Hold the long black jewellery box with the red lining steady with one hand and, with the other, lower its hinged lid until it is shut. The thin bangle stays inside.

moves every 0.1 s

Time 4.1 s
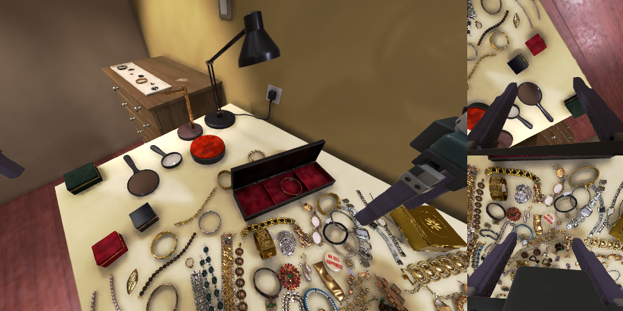C546 R559558275500600500596500527080e600501238 L409546280500600500404500473080e409486225

R500500500500500500460 L500500500500500500460
R499499503500502500500 L504501501500498499500
R497498507500505500500 L510503502499495497500
R493495514501510499500 L522506504497489494500
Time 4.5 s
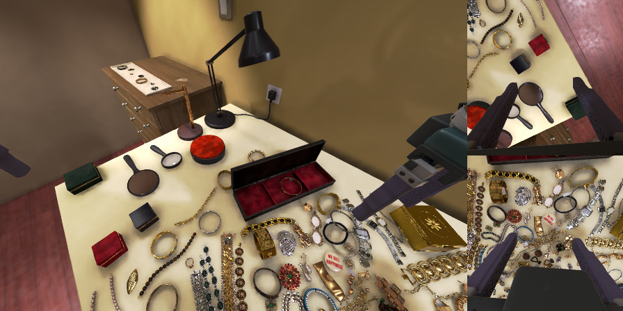C546 R558558277500600500597500523077e599502239 L412546281503600499405502468075e410486225

R489492522502516499500e485508520 L534508507495483491500
R485490531503522498500e482504530 L547511510494476488500
R482488538503526498500e480498538 L557514512493471486500
R481486542503529498500e476495541 L563516514492468484500
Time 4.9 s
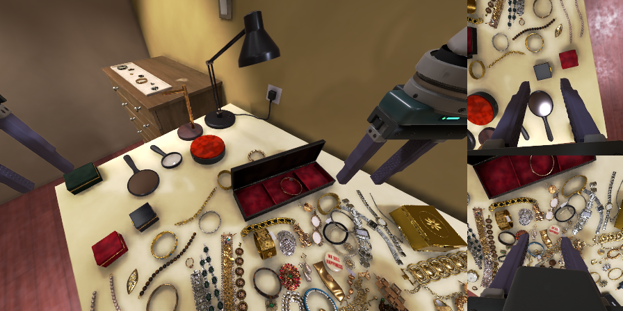C546 R552554289503600503600497493041e593503250 L431551285520598495422513438040e416490232

R480485544504530498500e474491540 L565516515492466483500
R479484545504531498500e471488539 L567515516492465483500
R479484545504531498500e470484538 L567515516492465483500
R479484545504532498500e466484534 L567515517492465482500
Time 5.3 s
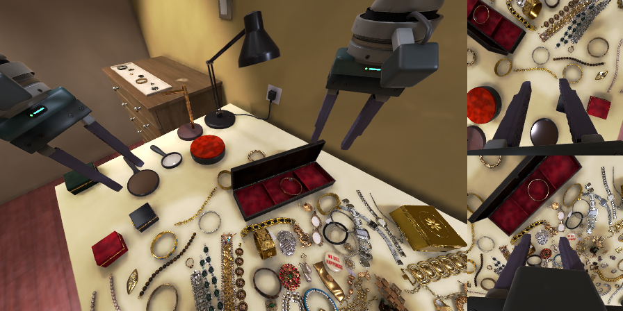C546 R544548307508600505588495453040e581499265 L457557291544590499462517409040e426496237

R479485545505532498500 L566515518492465482500
R479485544505531498500 L565515518492465483500
R480486543505530498500 L563515518492466483500
R481486540504528498500 L557513517493469484500
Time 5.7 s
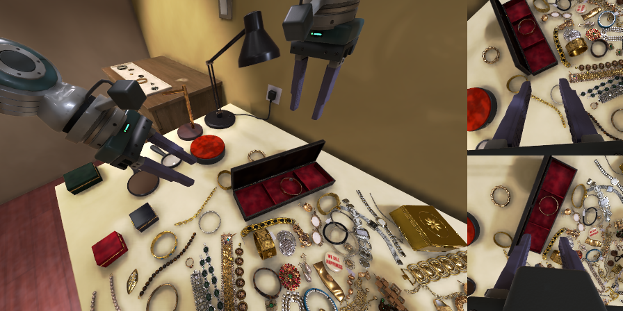C546 R536542324514599505561495421040e564493276 L482563298561578514511509401040e437505236

R483488535504525499500 L549511516494473486500
R487491528503519499500 L538508513496478490500
R492495519502513499500 L526506508497485493500
R495497511502507499500 L514504504498492496500
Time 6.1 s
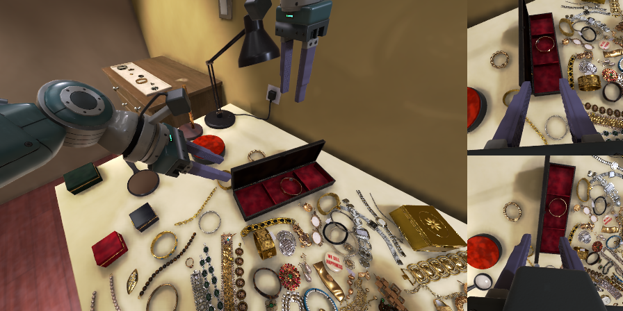C546 R532539333517598504539497408040e547482281 L496566303565571526537500407040e445510234

L506502502
L501500501500499500500
hold
hold
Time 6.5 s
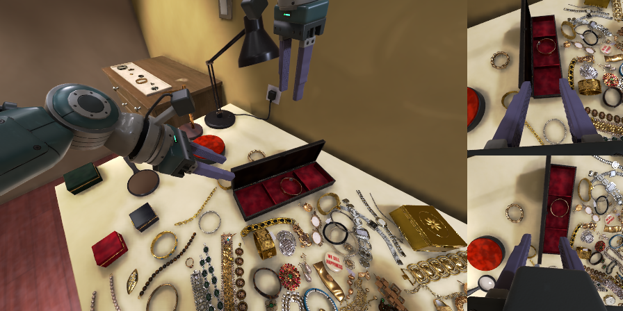C546 R531538334517598505538498408040e545481281 L497566303565571527539500408040e446511234

R500501500 L499501500
R500504500e501503500 L499504500e498503500
R500510500e501509500 L500509500e498508500
R500516500e501516500 L500516500e498516500
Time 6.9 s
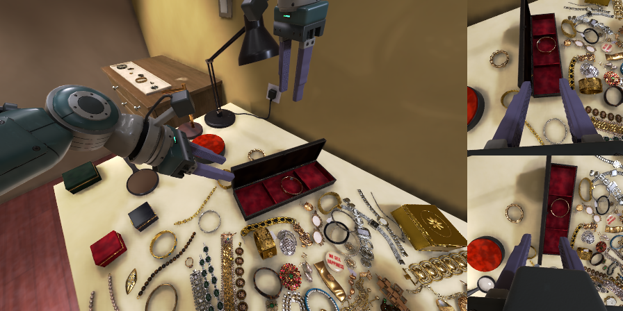C546 R531539334517598505538498408040e545480281 L497567303565571527539500408040e446510234

R500521500e500521500 L500521500e499521500
R500526500e499524500 L500527500e501524500
R500529500e499525499 L500529500e503524501
R500527500e499525499 L500527500e502523500
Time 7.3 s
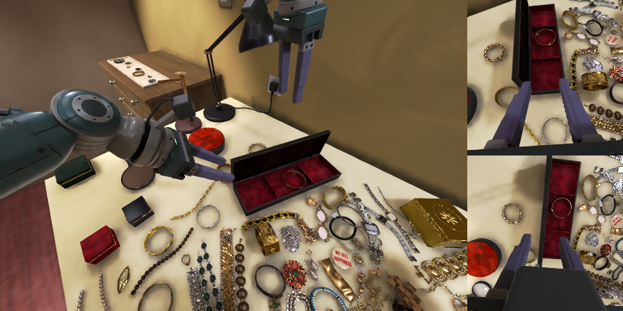C546 R531540334517598505538498408040e545480281 L497568303565571527539500408040e446509235

R500524500e500524500 L500524500e500523500
R500523500e500523500 L500522500e499523500
R500523500e500523500 L500523500e500523500
R500523500e500523500 L500523500e501523500
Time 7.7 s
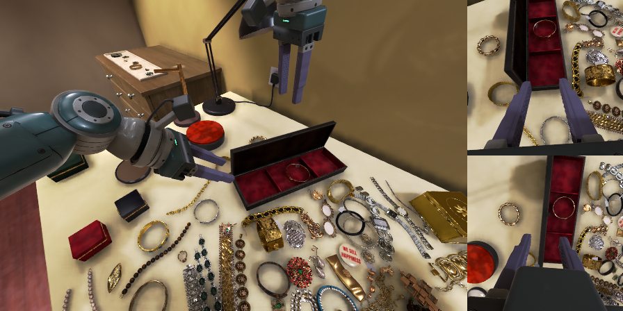C546 R531540334517598505538498408040e545480281 L497568303565571527539500408040e446509235

R500523500e500523500 L500523500e501523500
R500523500e500523500 L500523500e500523500
R500523500e500523500 L500523500e499523500
R500523500e500523500 L500523500e499523500
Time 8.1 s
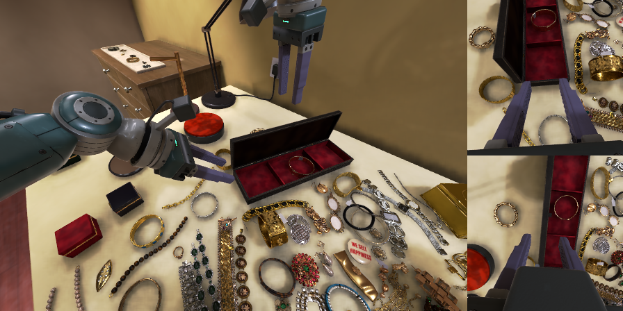C546 R531540334517598505538498408040e545480281 L497568303565571527539500408040e447509235

R500522500e500523500 L500522501e500523500
R500522500e500523500 L500522501e500523500
R500523500e500523500 L500522500e500523500
R500521500e501522500 L500521500e499523499
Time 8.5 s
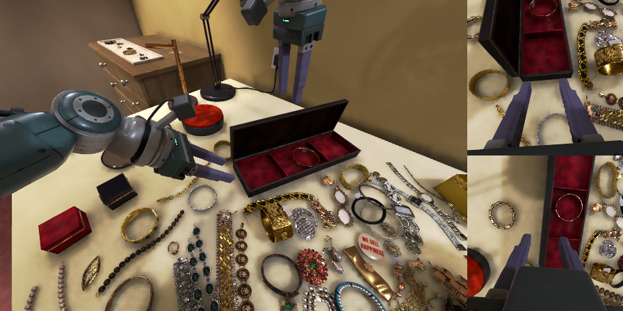C546 R531540334517598505538498408040e545480281 L497568303565571527539500408040e447509235

R500516500e502521501 L500517500e496523499
R500509500e501514501 L500510500e497516499
hold
hold
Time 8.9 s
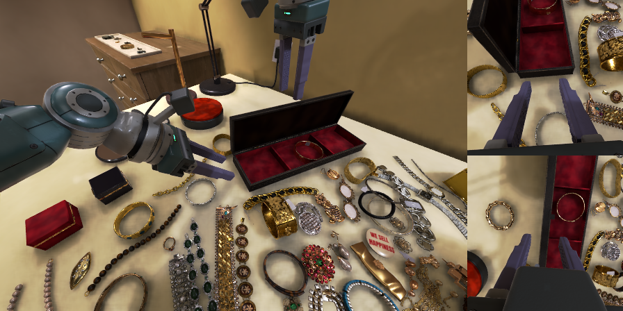C546 R531538334517598505538498408040e546481281 L497566303565571527539500408040e446510234

hold
hold
hold
R501505500 L503503501
R502511500 L506506501
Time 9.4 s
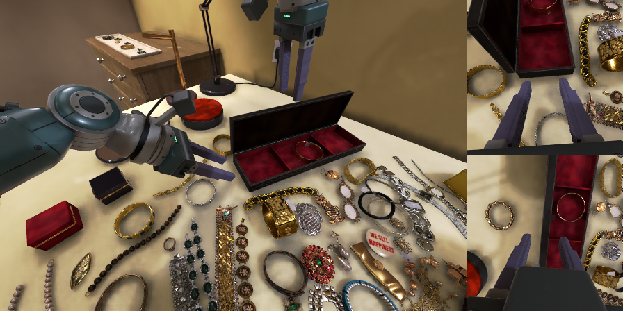C546 R531539334517598505538498408040e546481281 L498567303565571527539500408040e446510235

R503517500499500500500 L510509502
R502519500 L511511503
R501519500 L511511505501500500500
R501518500500499500460 L509510504
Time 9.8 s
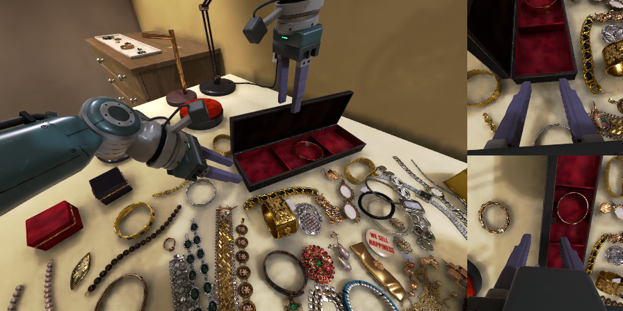C546 R532547334517598504538497408040e543482280 L502571305565571527538500408040e451509237

R500514500 L506508503
R500509500 L504506502
R500505500 L503503501
R500504500 L502502500
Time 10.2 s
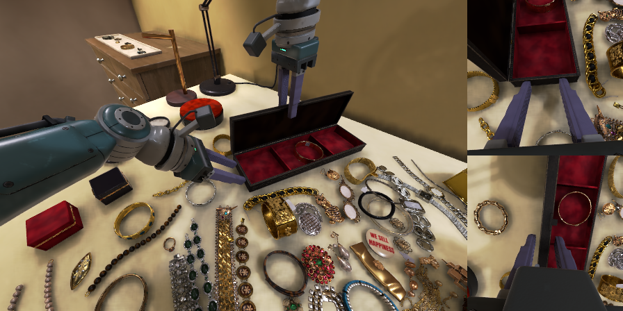C546 R532550334517598504539497408022e541482280 L503573305565571528539500408040e455508239

hold
hold
L501500501
hold
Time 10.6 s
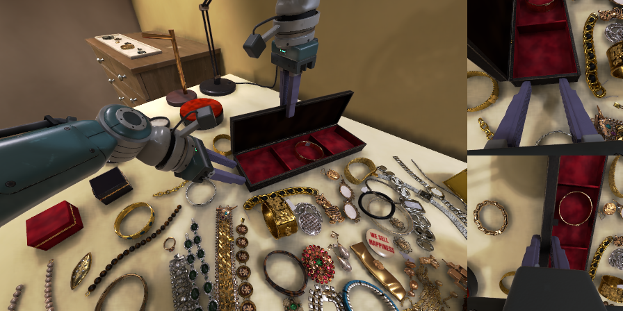C546 R532551334517598504539497408014e541482280 L503573305565571528539500408040e455508239

hold
hold
R500500499502500501500
R501500497505500502500
R502500495506500503500
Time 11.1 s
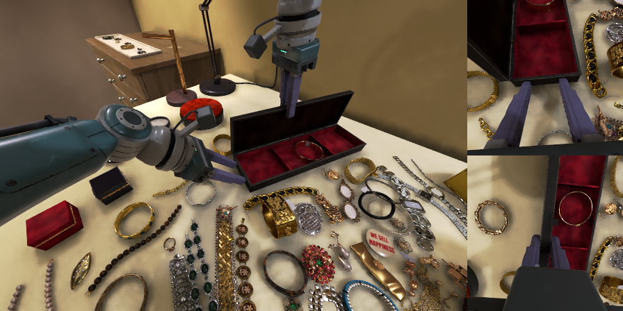C546 R532550333516598507539500408014e547487279 L503573305565571528539500408040e455507239

R503500494508500504500
R504500492511500505500
R505501489514500506510 L502500500
R506502486516500507509
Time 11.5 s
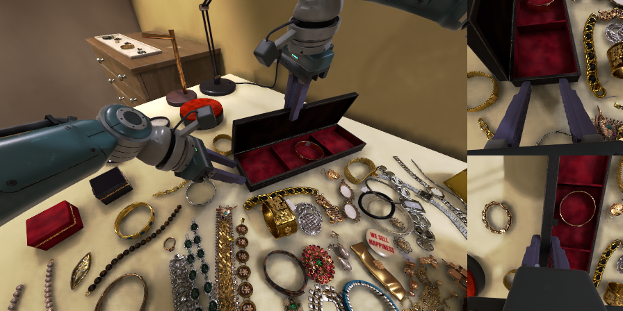C546 R534550330510597521539516409014e562497274 L503573305565571528539500408040e455507239

R506504485517500508515e545520472
R507506483517500507500e542515471
R508507483515500506514
R507510482509500504500
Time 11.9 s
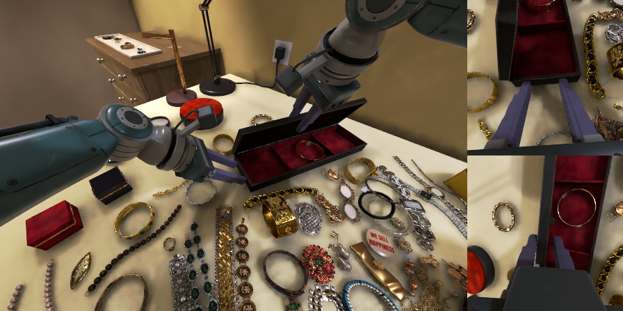C546 R536552324501590543536540416026e579504263 L504573306565571528539500408040e455507239

R508513481504500502516
R508517482500500500500 L501501501
R507519484499500500505
R505519489
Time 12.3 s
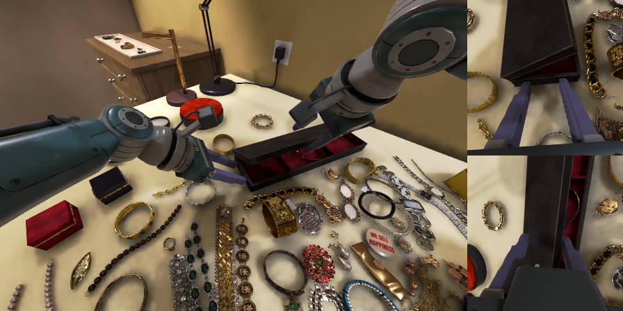C546 R539558317499589546535543417047e584506256 L504573306565571527539500408040e456507240

R503518492499500499500
R502515496
R502513497
R502508498498499500500
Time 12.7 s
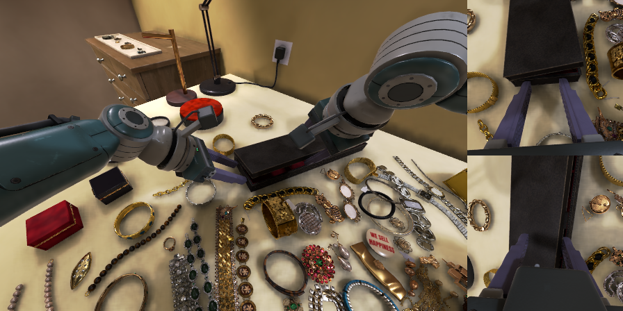C546 R540565315500589545535542417047e584508254 L504573306565571528539500408040e456507240

R502504496497500499500 L501500500
R503501494495500498500
R503500492494500497500 L501500500
R504500490493500497500 L501500501
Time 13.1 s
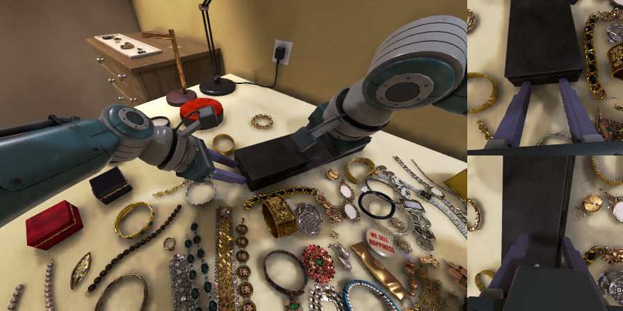C546 R541566312502592540537536414047e584507254 L504573306565571528539500408040e456507240

R505500488492500497500
R506501486492500497500
R507502487492500497500
R505504490494500497500
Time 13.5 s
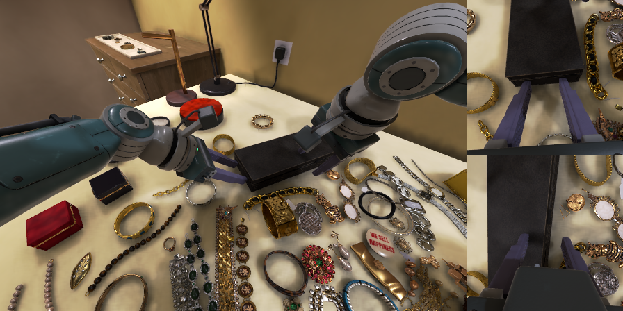C546 R543566307505595530538526411047e584507255 L504573306565571528539500408040e456507240

R504505494
R501506497 L501500500
R501507497499500500500
hold
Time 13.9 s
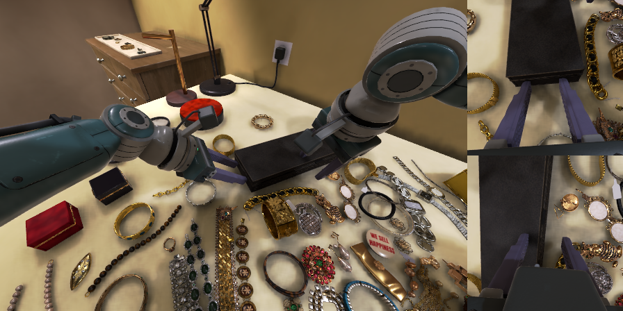C546 R544567306507596528538524411047e584507255 L504573306565571528539500408040e456507240

hold
R501508497
R501510497
R501511497
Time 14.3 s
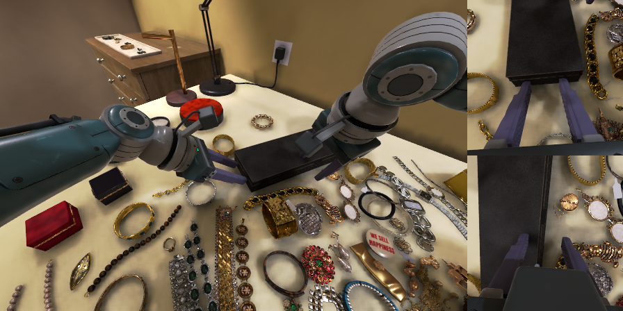C546 R544568306506596529538524411047e584507254 L504573306565571528539500408040e456507240

R501510498
hold
hold
R500499499497500498500 L498495499
R500489500496500498533e498494509 L494488497
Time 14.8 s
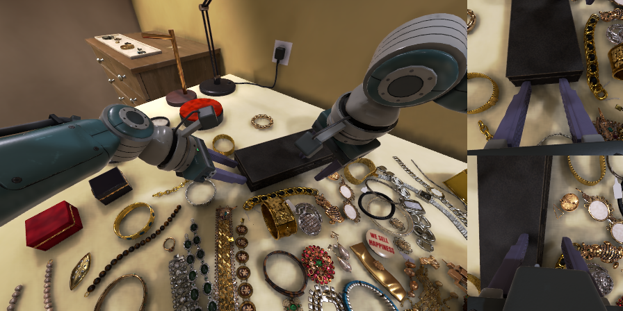C546 R544568306506596528538524411047e584507255 L504573306565570528539501408040e455507239

R499479503 L488481494
R498472505498500499500 L484476493500500500540
R497471506497500499500 L483474492
R497471505497500499500 L483475492
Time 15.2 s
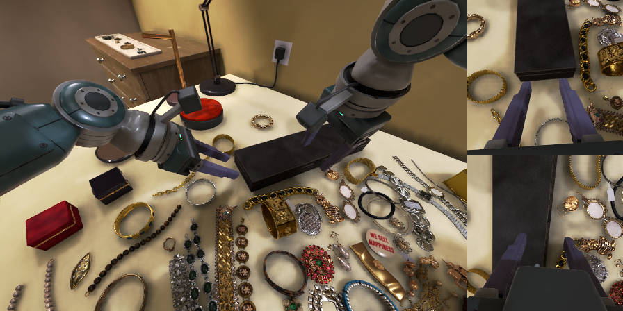C546 R543558308508597525538520410058e583504259 L498564303565571528539501408040e446511234

R498476505498500499500 L486478494
R499482504499500499500 L489483495
R499491502 L495491497
R500496501
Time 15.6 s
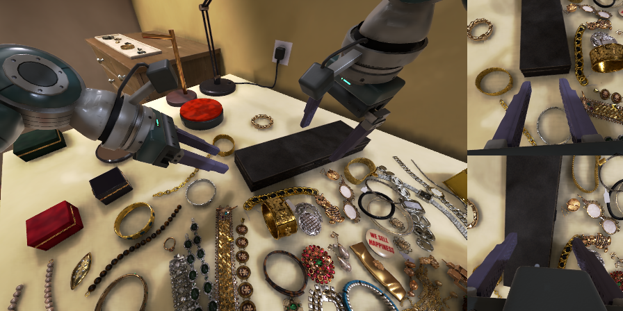C546 R543551309509597523539518409080e581502262 L494557301565571528539501408041e440511231

R500500500
hold
hold
L500500500
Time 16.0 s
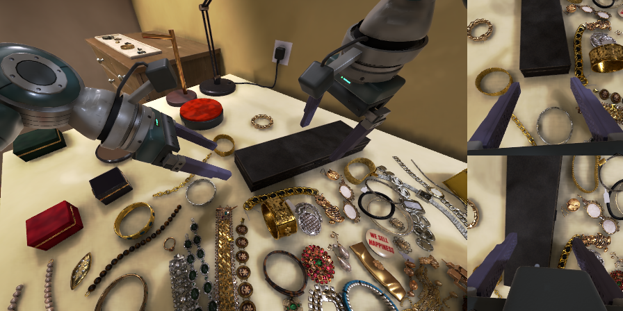C546 R543551309509597523539518409080e581502263 L494557301565571528539501408077e440511231

hold
hold
hold
hold
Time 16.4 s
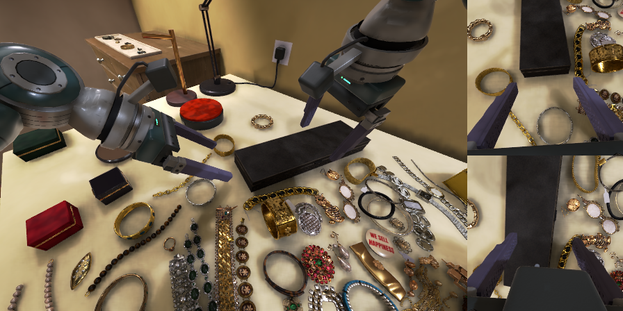C546 R543551309509597523539518409080e581502263 L494557301565571528539501408080e440511231

hold
hold
hold
hold
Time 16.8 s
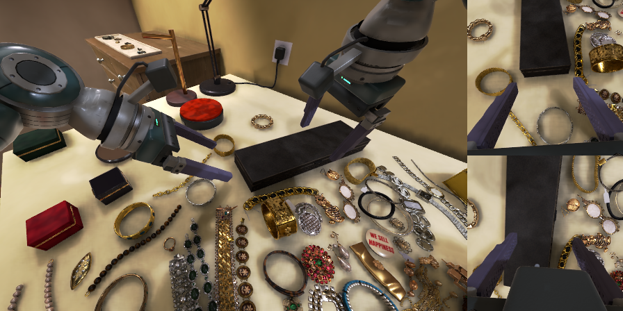C546 R543551309509597523539518409080e581502263 L494557301565571528539501408080e440511231

done
